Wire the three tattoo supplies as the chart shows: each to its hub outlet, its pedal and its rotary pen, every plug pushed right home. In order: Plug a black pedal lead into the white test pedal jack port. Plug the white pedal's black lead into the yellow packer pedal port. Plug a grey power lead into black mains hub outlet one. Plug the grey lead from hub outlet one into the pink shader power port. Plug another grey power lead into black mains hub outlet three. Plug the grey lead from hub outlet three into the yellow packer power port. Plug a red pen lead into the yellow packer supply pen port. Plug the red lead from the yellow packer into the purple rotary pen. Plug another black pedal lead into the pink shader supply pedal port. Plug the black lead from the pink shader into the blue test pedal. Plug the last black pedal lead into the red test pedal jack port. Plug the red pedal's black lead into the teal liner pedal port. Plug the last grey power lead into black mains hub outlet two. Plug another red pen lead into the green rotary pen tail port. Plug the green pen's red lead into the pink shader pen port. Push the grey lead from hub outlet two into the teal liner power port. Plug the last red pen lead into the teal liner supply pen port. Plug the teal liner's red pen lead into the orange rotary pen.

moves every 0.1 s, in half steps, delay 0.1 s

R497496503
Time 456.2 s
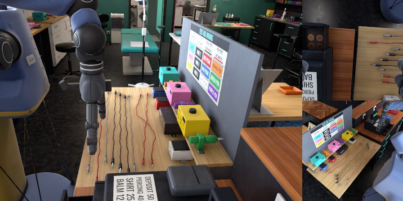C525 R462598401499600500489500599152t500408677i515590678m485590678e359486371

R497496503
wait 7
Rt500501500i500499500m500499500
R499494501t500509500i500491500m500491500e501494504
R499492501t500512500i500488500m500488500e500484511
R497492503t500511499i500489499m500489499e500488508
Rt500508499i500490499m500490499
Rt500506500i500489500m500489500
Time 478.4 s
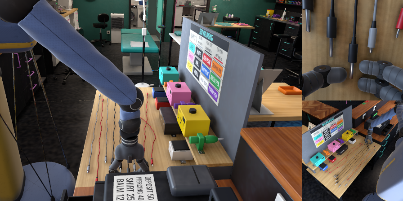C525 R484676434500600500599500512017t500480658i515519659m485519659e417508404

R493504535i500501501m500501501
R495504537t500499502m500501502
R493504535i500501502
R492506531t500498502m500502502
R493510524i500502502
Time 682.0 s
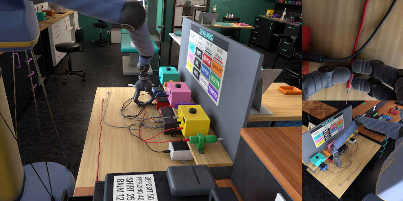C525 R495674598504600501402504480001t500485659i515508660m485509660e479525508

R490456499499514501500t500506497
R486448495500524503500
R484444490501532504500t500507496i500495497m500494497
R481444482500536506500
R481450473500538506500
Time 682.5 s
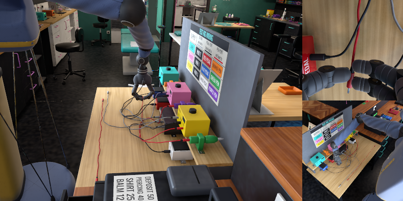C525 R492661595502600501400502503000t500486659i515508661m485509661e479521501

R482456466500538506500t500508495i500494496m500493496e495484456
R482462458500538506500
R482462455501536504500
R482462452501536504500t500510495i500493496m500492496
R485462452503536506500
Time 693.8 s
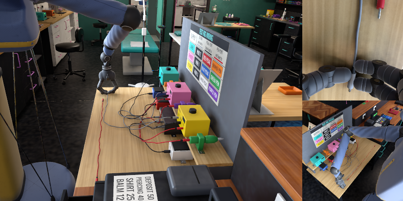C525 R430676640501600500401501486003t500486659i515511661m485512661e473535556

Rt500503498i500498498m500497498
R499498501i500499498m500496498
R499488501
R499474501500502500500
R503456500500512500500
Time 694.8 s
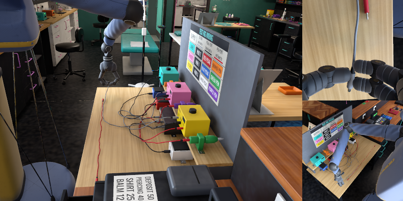C525 R435656640503600501401503515002t500486658i515510660m485511660e476525552

R531438505499538496500
R538444506500538497500e509448503
R545452508497538497500e509436511
R551458511497540497500e506450508
R558468512497540497500e504460504
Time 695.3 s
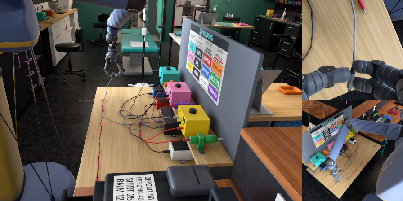C525 R448641642506600498415506553002t500486658i515510660m485511660e478512553

R565474510499538496500e502454513
R569476512499538496500e502460510
R571478513497540497500e500476508
R569480512497540497500
R571478513499538496500
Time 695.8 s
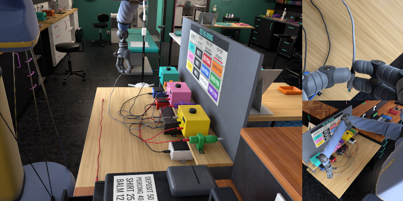C525 R466636645507600494437509577002t500486658i515510660m485511660e479503555

R572480512497538497500e497490511
R571480513497538497500e495470531
R571478513496540496500e492472531
R571480513496538496500e489470537
R577488513497538497500e489476543
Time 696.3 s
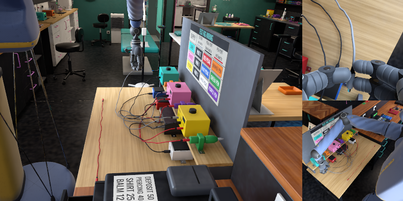C525 R488632648506599488472513595002t500486658i515510660m485511660e477496561

R582502513497534497500e488502544
R581526511499522499500e486530537
R572550509499510499500
R558546506
R543528505
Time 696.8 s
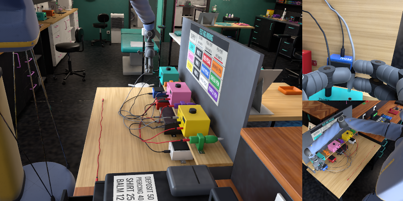C525 R507640650503599485486515598002t500486658i515510660m485511660e474502571

R521512504
hold
hold
R497496500501500499500
hold
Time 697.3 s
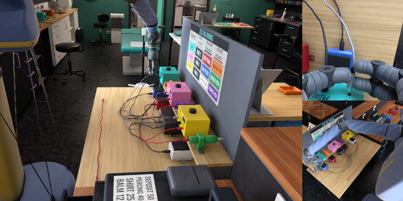C525 R509641651504599486486515598002t500486658i515510660m485511660e473504572

hold
R499498501500498503500
R499500501499496504500
R500500500499496504500
R501498501500494506500
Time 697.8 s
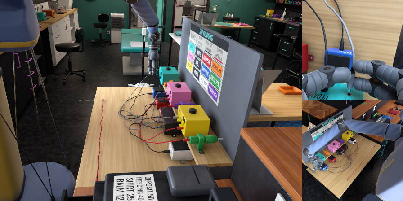C525 R510642651502599486483514597002t500486658i515510660m485511660e473504573

R503498500499494507500
R503498500497496506500
R503498500500498503500
R504496501500498500500
R507498501
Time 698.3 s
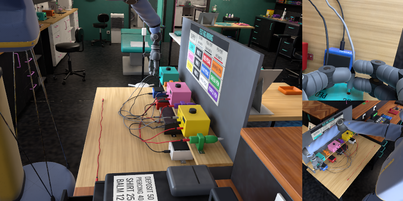C525 R511642651499599485479514597002t500486658i515510660m485511660e472505575

R506498503
R504498501
R506496503
R507496501t500504498i500497499m500497499
R507498501
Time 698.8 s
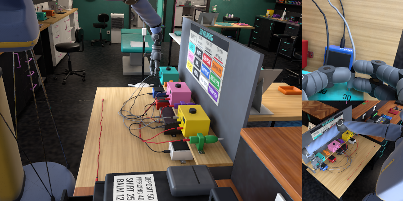C525 R513642651499599485479514597002t500486659i515510660m485511660e472506576

R507498501t500506497i500496498m500496498
R506496503
R506496503t500507496i500495497m500495497
R506496503
R504496501
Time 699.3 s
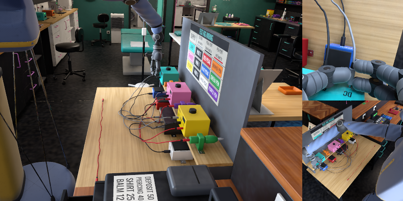C525 R514642651499599485479514597002t500486659i515510660m485510660e471506577

Rt500508495i500494496m500494497
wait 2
Rt500510494i500493496m500493497
R504496501
R507496501
R507496501t500511493i500492495m500492495
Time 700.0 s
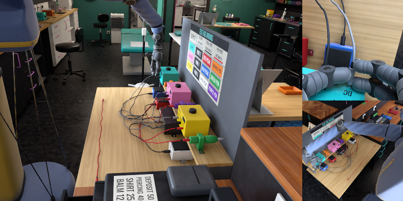C525 R515642651499599485479514597002t500486659i515510660m485510660e471506577

R509496503
R510496501
R510494501t500512492i500491495m500491495
hold
Rt500513492i500490495m500490495
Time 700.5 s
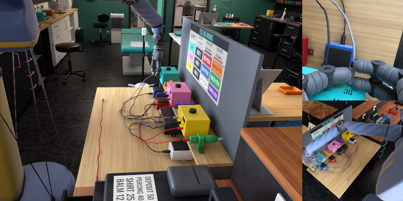C525 R515642651499599485479514597001t500486659i515510660m485510660e471507578

hold
Rt500514491i500489494m500489494
R497498500
hold
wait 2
R496496501
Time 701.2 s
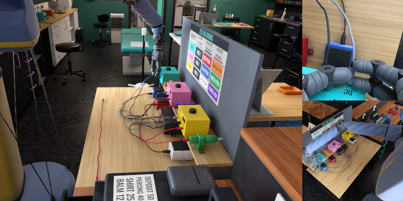C525 R515642651499599485479514597001t500486659i515510661m485510660e471506577

hold
hold
hold
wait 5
Rt500509495i500493496m500493496
Rt500502499i500499499m500499499
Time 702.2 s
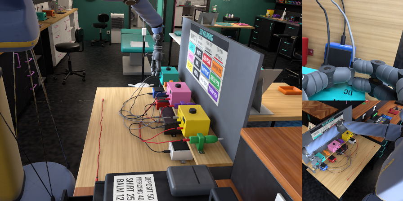C525 R515642651499599485480514597001t500486659i515510660m485510660e471506577

Rt500499500i500501500m500501500
Rt500497500i500503500m500503500
Rt500496500i500504500m500504500
Rt500494500i500507500m500507500
Rt500496500i500506500m500506500
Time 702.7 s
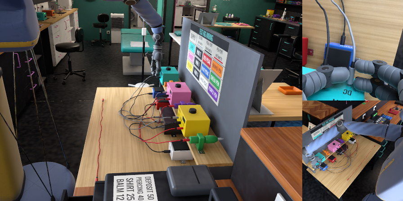C525 R515642651499599485479514597013t500480659i515516661m485516660e471506577

Rt500498499
Rt500500499
hold
R499498499499500499500
R503498500496502499500i500500499
R501500501494504497500
R497500503493504496500
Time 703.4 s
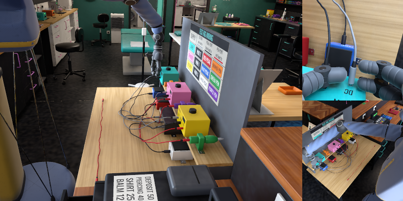C525 R515642651499599483480516597016t500480658i515518660m485518660e470507579

R494502500491502494500
R494502500491504494500
R492502500490504496500
R490502499491504497500
R489504500493504496500
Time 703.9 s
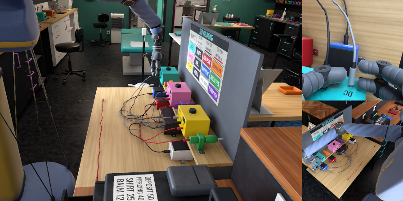C525 R514643651502597476484524596016t500480658i515518660m485518660e467509586

R490502499491504494500
R490500502493502496500
hold
hold
Rt500505500i500495500m500495500
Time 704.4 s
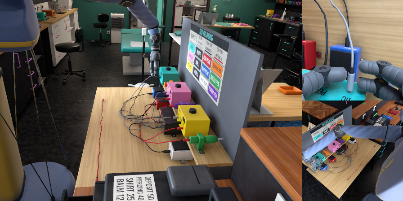C525 R513644651504596472487529595016t500480658i515518660m485518660e465510589

hold
Rt500505500m500495500
Rt500498500i500495500m500495500
Ri500495500m500499500
Rt500498500i500495500
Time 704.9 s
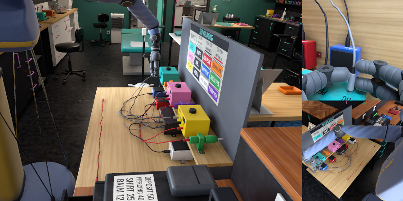C525 R513644651504596472487529595008t500482659i515511660m485513661e465510589

Rt500502499i500499500m500498499
Rt500508496i500496497m500494497
Rt500511495i500493496m500491496
Rt500511495i500493496m500491496
Ri500493496
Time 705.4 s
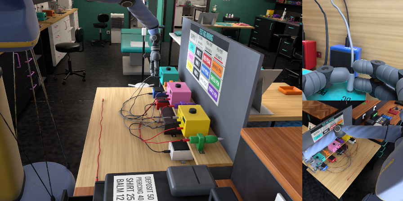C525 R513644651504596472487529595004t500484658i515509659m485511660e465510589

Rt500510495i500492496m500491496
hold
Rt500511494m500490495
Ri500491495
Rm500489495
R497494500t500512494
R499494499i500490495
